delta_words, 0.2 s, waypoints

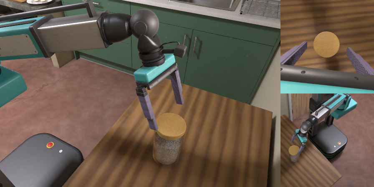R 84 456 435, 28 93 -23, -65 0 -76, 128. Camera 1451, 0 66 75, 100 0 0

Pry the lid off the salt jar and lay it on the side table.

R right 8 down 29 near 5 tipaway 0
